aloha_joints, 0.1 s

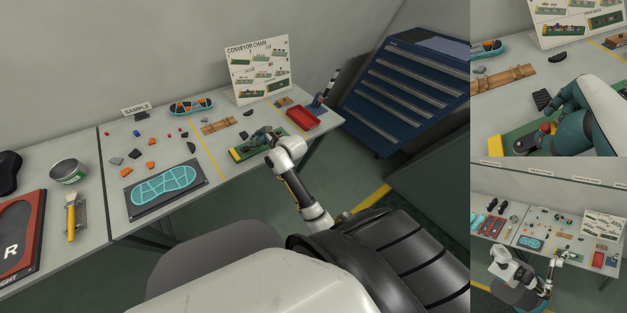R joints -4 24 123 20 -59 61, 481 -263 66, 39 54 -75, 84 -54 4, 14, tips 15 27 124, 15 67 126, 7 44 72, -10 40 66, -21 39 59. Torso joints 332. Base. Camera 82 -30 601, 53 -21 -82, -35 -94 1
[-0.072, 0.416, 2.147, 0.342, -1.021, 1.057, 0.14, 0.015, 0.027, 0.124, 0.015, 0.067, 0.126, 0.007, 0.044, 0.072, -0.010, 0.040, 0.066, -0.021, 0.039, 0.059, 0.332, 0.000, 0.000, 0.000]

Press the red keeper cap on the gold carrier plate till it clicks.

[-0.106, 0.401, 2.193, 0.319, -1.034, 1.065, 0.14, 0.015, 0.027, 0.124, 0.015, 0.067, 0.125, 0.007, 0.044, 0.073, -0.010, 0.040, 0.065, -0.021, 0.039, 0.058, 0.332, 0.000, 0.000, 0.000]
